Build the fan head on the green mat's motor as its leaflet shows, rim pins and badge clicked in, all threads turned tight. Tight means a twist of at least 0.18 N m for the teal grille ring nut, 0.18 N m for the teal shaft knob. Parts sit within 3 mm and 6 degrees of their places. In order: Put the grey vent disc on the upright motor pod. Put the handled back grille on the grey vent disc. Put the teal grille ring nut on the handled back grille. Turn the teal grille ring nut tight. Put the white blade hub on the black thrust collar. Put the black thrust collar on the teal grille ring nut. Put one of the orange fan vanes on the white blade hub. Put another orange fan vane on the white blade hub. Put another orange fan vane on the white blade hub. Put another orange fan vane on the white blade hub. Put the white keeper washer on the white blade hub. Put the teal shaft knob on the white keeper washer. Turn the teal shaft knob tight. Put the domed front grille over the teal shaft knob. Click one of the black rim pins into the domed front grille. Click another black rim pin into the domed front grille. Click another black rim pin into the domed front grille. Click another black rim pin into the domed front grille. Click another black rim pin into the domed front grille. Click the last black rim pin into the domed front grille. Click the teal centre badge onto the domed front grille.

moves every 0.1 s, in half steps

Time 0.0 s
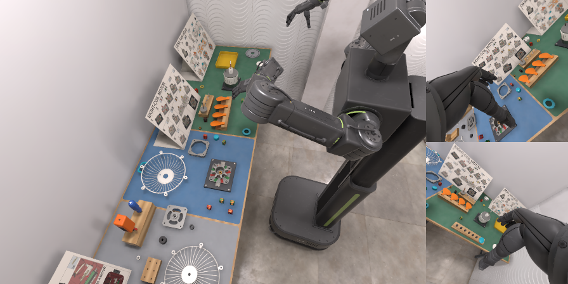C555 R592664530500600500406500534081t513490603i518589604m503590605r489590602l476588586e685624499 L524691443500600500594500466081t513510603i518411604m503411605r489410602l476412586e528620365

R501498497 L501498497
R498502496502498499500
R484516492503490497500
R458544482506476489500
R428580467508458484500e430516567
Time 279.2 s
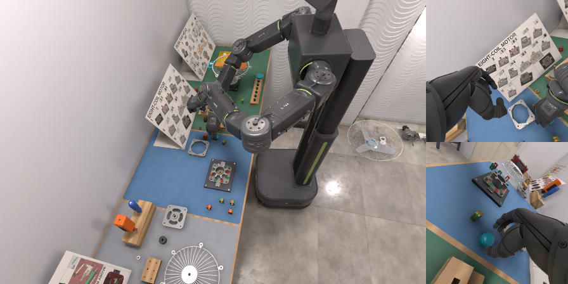C555 R483771452499600499477499403041t513513605i520567606m505566605r492534556l482533551e526691526 L468704439504599513595500468012t514478590i515444592m505463562r492466555l482466549e526650360

R504526502
R504526502
R502522502
R502518502
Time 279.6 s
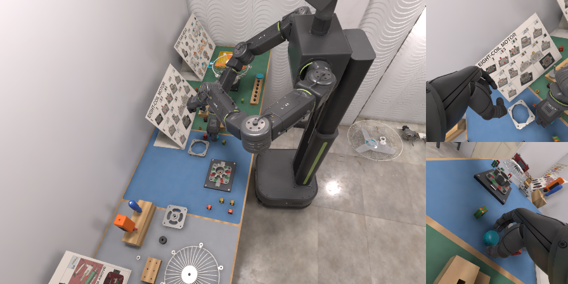C555 R483776452500600499477499403041t513513605i520567606m505566605r492534556l482533551e528694524 L468704439504599513595500469012t514478590i515444592m505463562r492466555l482466549e526650360

R502512502
hold
hold
hold
Rt500504500i500497500m500497500
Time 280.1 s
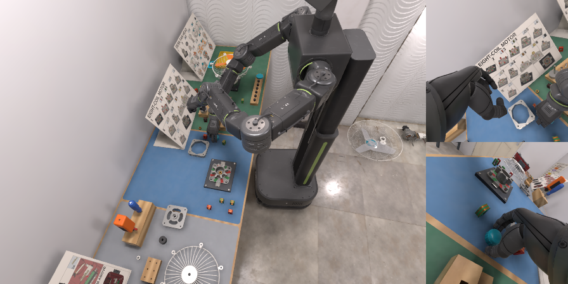C555 R483778452500600499477499403041t513513605i520566606m505566605r492534556l482533551e529695523 L468704439504599513595500468012t514478590i515444592m505463562r492466555l482466549e526650360

Rt500506500i500495500m500495500
Ri500495500m500495500
Rt500505500i500494500m500495500
Rt500505500i500494500m500495500
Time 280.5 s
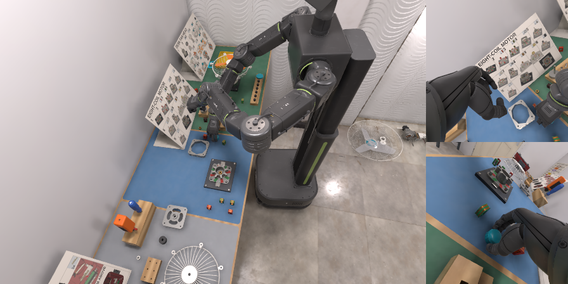C555 R483778452499600499477499403029t513519605i520560606m505560605r492534556l482533551e529695523 L468704439504599513595500469012t514478590i515444592m505463562r492466555l482466549e526650360

Rt500505500i500494500m500495500
Rt500500499i500499500m500495500
Rt500504499i500497499m500499499l500500499
Rt501510497i500494498m500497498r500500498l500500498
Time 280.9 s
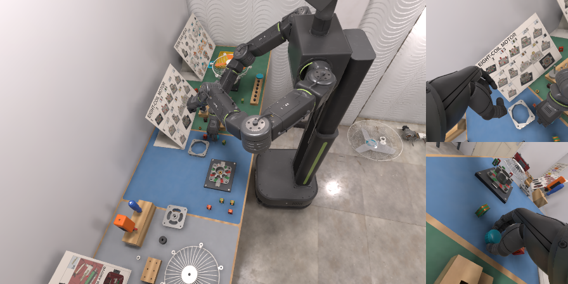C555 R483778452499600499477499403027t513519605i520558606m505558605r492534556l482533550e529695523 L468704439504599513595500469012t514478590i515444592m505463562r492466555l482466549e526650360

Rt501516496i499492498m500496498
Rr500500497l501500498
Rt501514497m500495499l501500498
Rm500494498r500500498
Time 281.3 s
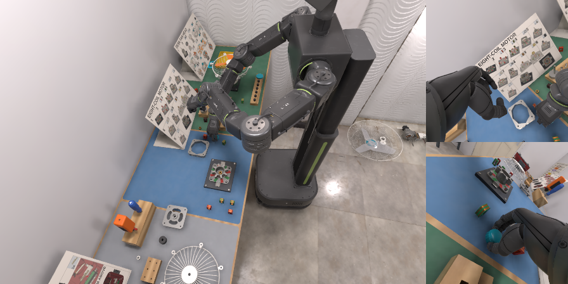C555 R483778452499600499477499403024t512521604i520558606m505558605r492534553l483533548e529695523 L468704439504599513595500468012t514478590i515444592m505463562r492466555l482466549e526650360

Rr500500498l500500498
Ri499492498r500500498l500500498
Rr500500498
Rt502514496m499493498r500500498l500501498
R504488502t502515496r500500498
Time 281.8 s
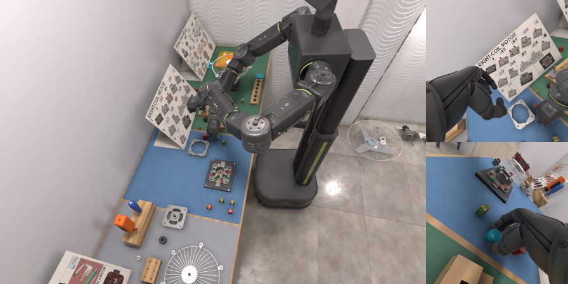C555 R483778452499600499477499403024t513521604i520558605m505558605r492534550l482533545e529695523 L468704439504599513595500469012t514478590i515444592m505463562r492466555l482466549e526650360

R504470502r500500498l500501498
R502446502
R502422502e471446533
R506410515r500501499l500501499e471434547
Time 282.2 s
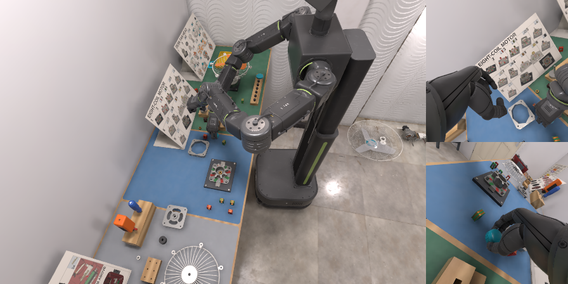C555 R483770452499600499476499403024t513521604i520558605m505558605r492534548l482534544e526690527 L468704439504599513595500468012t514478590i515444592m505463562r492466555l482466549e526650360

R510408535
R517416565500502498500
R524426594
R531436615500504498500t501515496i499491498r499501499
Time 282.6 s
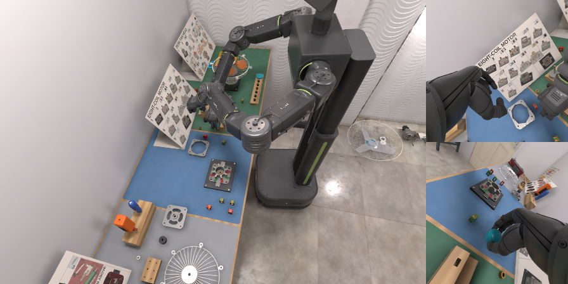C555 R485757458499600499476499403024t513521604i520558605m505558605r492535548l482535543e524679541 L468704439504599514595500468012t514478590i515444592m505463562r492466555l482466549e526650360

R532440627e541454616
R534444629500504498500e553452615
R532444629500504498500e562456608
R532444629500504500500e572458603
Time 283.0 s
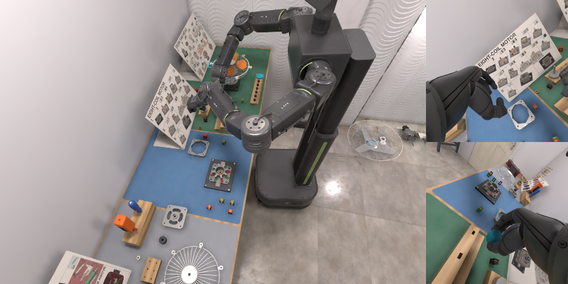C555 R490746482499600499473499404023t513521604i520556605m504558605r491535547l482535543e532671561 L468704439504599513595500468012t514478590i515444592m505463562r492466555l482466549e526650360

R532444629502504498500e579458596
R532444629502504498500
R532444629500504498500
R532444629500504498500
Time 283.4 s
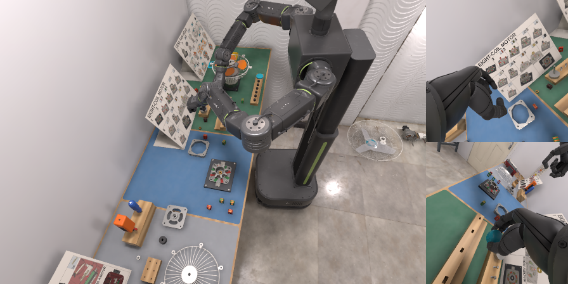C555 R495737504499600499471499404023t513521604i520556605m504558605r491535547l482535543e547664577 L468704439504599513595500468012t514478590i515444592m505463562r492466555l482466549e526650360

R532444627500504498500
R532446627502504498500
R532446629502504498500t500514496i499494498m501493497r500501500
R533450631500504500500
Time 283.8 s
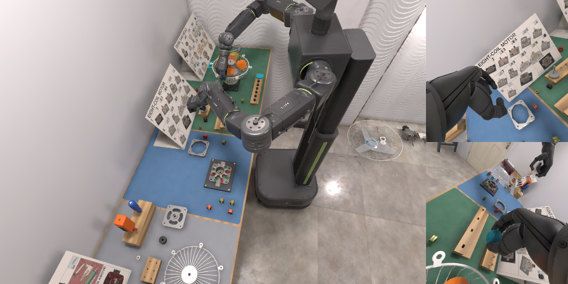C555 R500728526499600499468499405023t513521604i520556605m505558605r491535547l482535543e564659587 L468704440504599513595500468012t514478590i515444592m505463562r492466555l482466549e526650360

R533456633500504500500
R535466635500504498500
R535476635500504498500
R532490625500504498500
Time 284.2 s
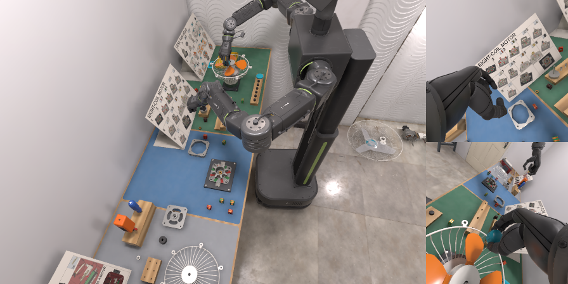C555 R505721548499600499466499406023t512522604i520556605m505558605r491536547l482535543e579656591 L468704440504599513595500468012t514478590i515444592m505463562r492466555l482466549e525650360

R526508608502504500500
R519526578
R513538547502502500500
R509534523
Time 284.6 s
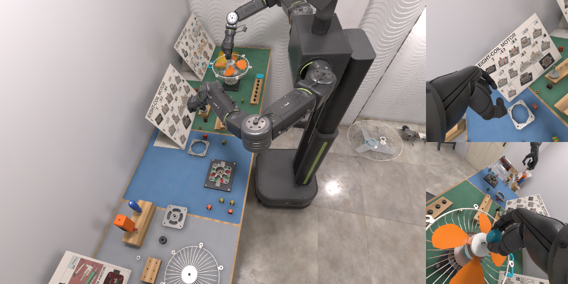C555 R509725564499600499464499407023t512522604i520556605m505558605r491536547l482535543e584655592 L468704440504599513595500469012t514478590i515444592m505463562r492466555l482466549e525650361

hold
hold
R502500498
hold
hold
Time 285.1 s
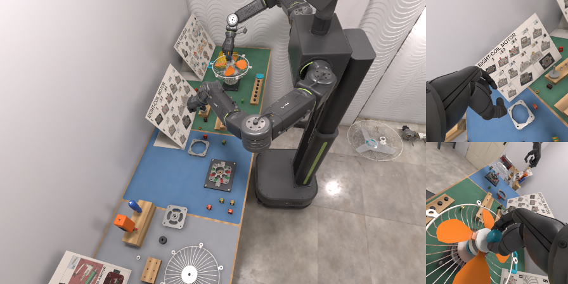C555 R509727565499600499464499407023t512522604i520556605m505558605r491536547l482535543e584656592 L468704440504599513595500469012t514478590i515444592m505463562r492466555l482466549e525650361

hold
hold
R502498496
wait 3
R502500498t502514497
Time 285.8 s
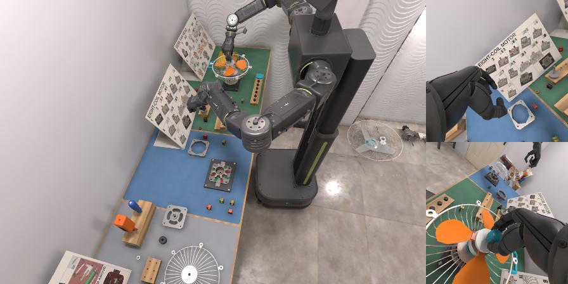C555 R509727564499600499464499407023t512522604i520556605m505558605r491536547l482535543e584656592 L468704440504599513595500468012t514478590i515444592m505463562r492466555l482466549e525650361

R502502498500500498500
R504504498
R506506497500500496500
R506508497500500496500
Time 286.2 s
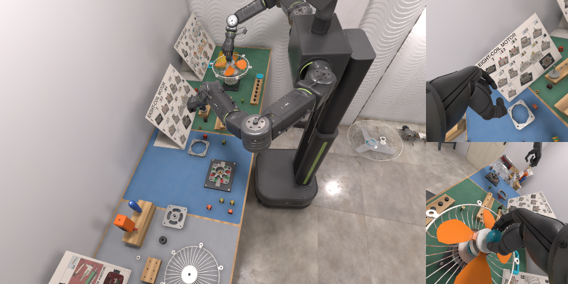C555 R509729564501600499464500407023t513522605i520556605m505558605r491536547l482535543e583656592 L468704440504599513595500469012t514478590i515444592m505463562r492466555l482466549e525650361

R504510498
R502510498
R502510498
R502508498
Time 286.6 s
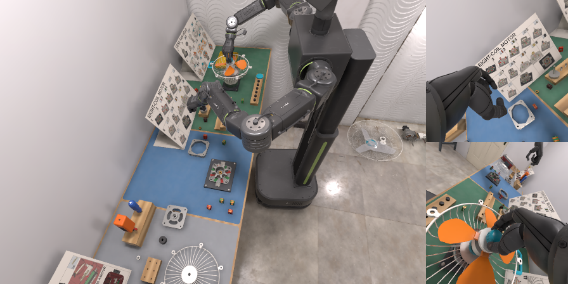C555 R510730564502600499464500407023t513522605i520556605m505558605r491536547l482535543e582657592 L468704440504599513595500469012t514478590i515444592m505463562r492466555l482466549e525650361

R502506498
hold
hold
R502500498500526500500
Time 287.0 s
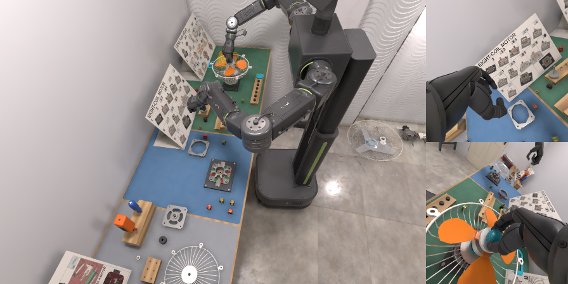C555 R510731564502600499463500407023t514521605i520556605m506558604r491536547l482535543e582657591 L468704440504599513595500469012t514478590i515444592m505463562r492466555l482466549e525650361

R502500498502552500500
R502500500502570500500
R502500500502576500500
R502500500500578500500
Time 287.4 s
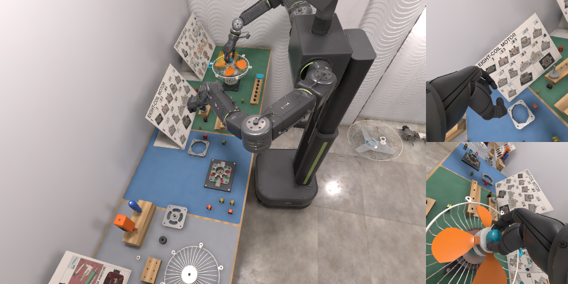C555 R510731564502600500430501428023t513522605i520556605m506558604r491536547l482535543e588655592 L468704439504599513595500469012t514478590i515444592m505463562r492466555l482466549e525650361

R502500500500574500500t500511497i499495499m500494499
R502500500500552502500t500504500i500498500m500498500
R502500500500528502500t500499500i500501500m500501500
Rt500498500
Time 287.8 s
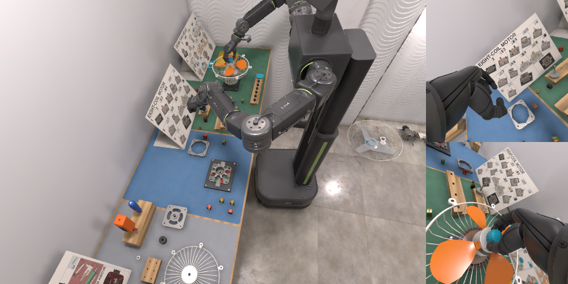C555 R510731564502600499413501451025t513520605i521557605m506560605r491536547l482535543e593654592 L468704439504599513595500469012t514478590i515444592m505463562r492466555l482466549e525650361

Rt500498500i500502500m500501500
Rt500498500i500502500m500502500
Rt500494500i499506500m500506500r500499501l500499501
Rt500493500i499509500m500508500r500500503
Rm500506500r500499503l500498504
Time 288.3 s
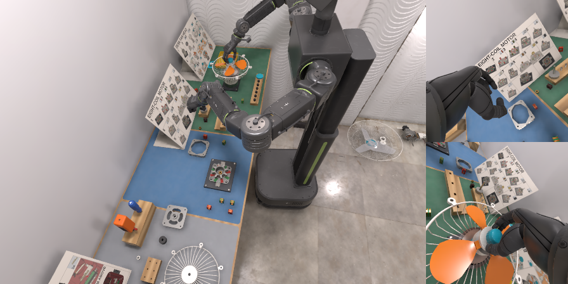C555 R510731564502600499412501452036t513515605i520563605m506565605r492535548l482534543e593654592 L468704440504599513595500468012t514478590i515444592m505463562r492466555l482466549e525650361

Ri500504500m500502500r500497504
Rr500498505l501498503
Rl501500504
Rr500501503
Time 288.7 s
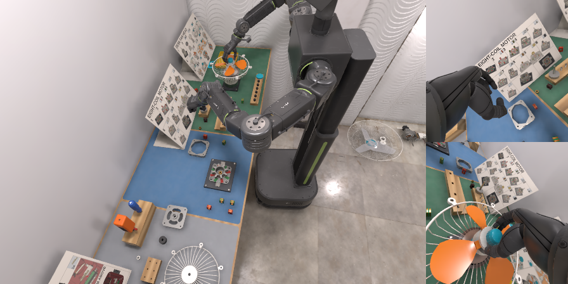C555 R510731564502600499412501452042t513512605i520567605m506567605r492533553l482532548e593654592 L468704440504599513595500468012t514478590i515444592m505463562r492466555l482466549e525650361

Rr500500502
Rr500500501
hold
R500496498
R496494496
R487492493500500502500
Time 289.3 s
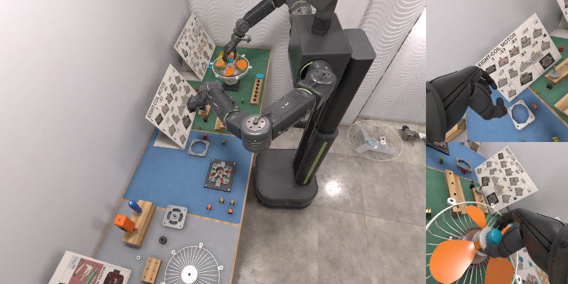C555 R509731564502600499412501452042t513512605i520567605m506567605r492533555l482533550e593654592 L468704440504599513595500469012t514478590i515444592m505463562r492466555l482466549e525650361

R485492492502500504500
R485492490
R492494483502496502500
R497494474500490502500
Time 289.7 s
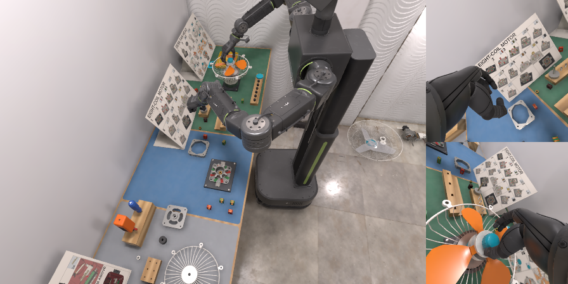C555 R507730563500600500413500451046t513509605i520567605m506567605r492533555l482533550e591654592 L468704440504599513595500468012t514478590i515444592m505463562r492466555l482466549e525650361

R496496468500486500500t500504499
R490496467500486500500t501507499
R483498472500486500500t501509499
R475496479500486500500t501513499
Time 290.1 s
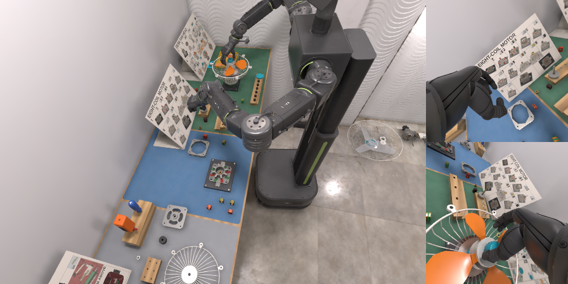C555 R506730559500600500416500445052t513503604i520567605m506567605r492533555l482533550e588655592 L468704440504599513595500468012t514478590i515444592m505463562r492466555l482466549e525650361

R471496491500484500500t498515499
R470496503500484500500t495516499e466504498
R476498517500484500500t492514499e474500499
R485500526500484502500t490507500
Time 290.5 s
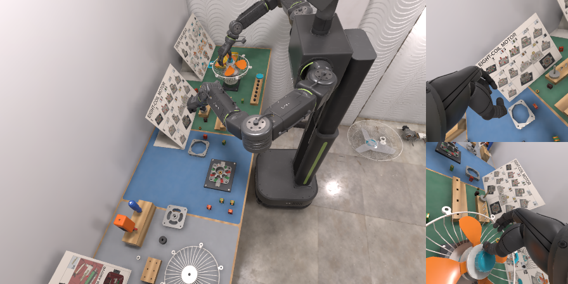C555 R501730557501600500422500438035t518519603i520567605m506567605r492533555l482533550e583656592 L468704439504599513595500469012t514478590i515444592m505463562r492466555l482466549e525649361

R501500528500484500500t491501500
R513498525500484502500t495496501
R524498517500486500500t498493501
R529498511500486500500t501491501
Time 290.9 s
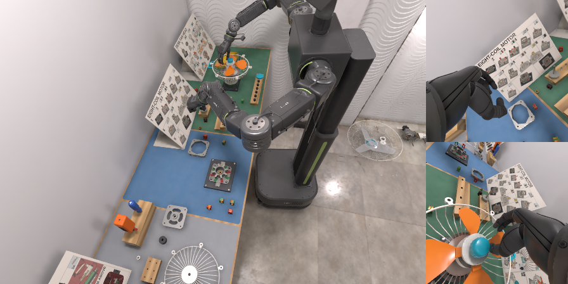C555 R502730562500600500428500431033t508521603i520567605m506567605r492533555l482533550e584656592 L468704440504599513595500468012t514478590i515444592m505463562r492466555l482466549e525650360

R532500502500486500500t503489501
R536500494500486500500t505488501
R534500482500486500500t508489501
R527498473500486500500t511494501
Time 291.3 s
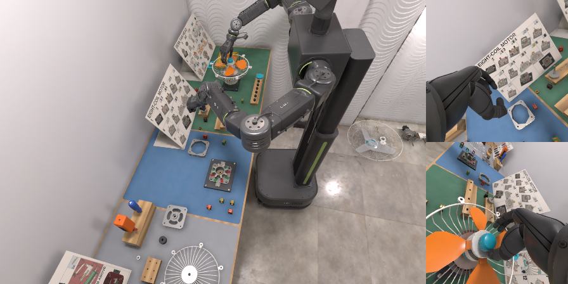C555 R507730562500600500434500425046t506508604i520567605m506567605r492533555l482533550e587655592 L468704440504599513595500468012t514478590i515444592m505463562r492466555l482466549e525650360

R514498466500486500500t510499501
R502498464500486500500t507502501
R491500469500486498500t504504501
R483500476500484500500t501507500
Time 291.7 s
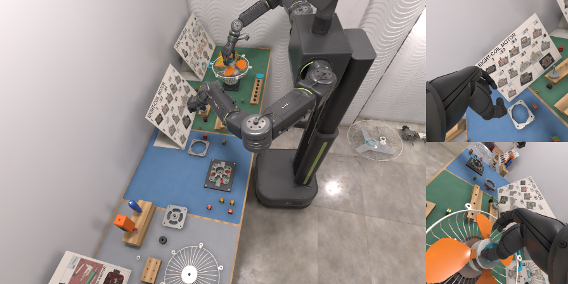C555 R508730557500600500441500419050t518504605i520567605m506567605r492533555l482533550e586656592 L468704440504599513595500469012t514478590i515444592m505463562r492466555l482466549e525650361

R478500484500484500500t498508500
R475498495500484500500t496510500
R474498505500486500500t492510500
R476500517502486502500t489508500
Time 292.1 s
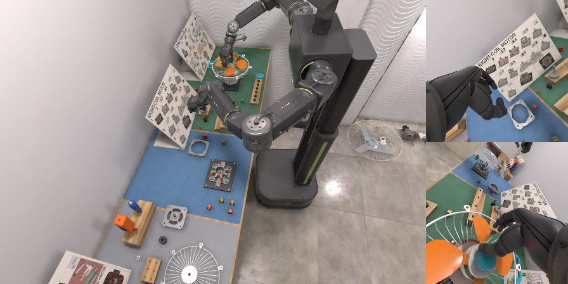C555 R505730555501600500448500415042t526513604i520567605m506567605r492533555l482533550e580657591 L468704439504599513595500469012t514478590i515444592m505463562r492466555l482466549e525650361

R485500526502484502500t486504500
R498500532500484500500t485497500
R514502533500484500500t487492500
R525500527500484500500t490488501
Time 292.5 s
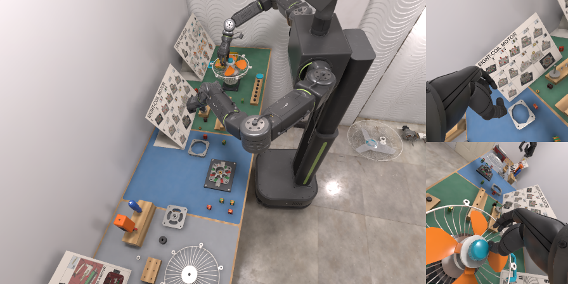C555 R502730559500600500456500410031t511523603i520567605m506567605r492533555l482533550e578658591 L467704439504599513595500469012t514478590i515444592m505463562r492466555l482466549e525650360

R532500517500486500500t495487501
R535498506500486500500t500487501
R534500494t504489501
R530500483t508493501
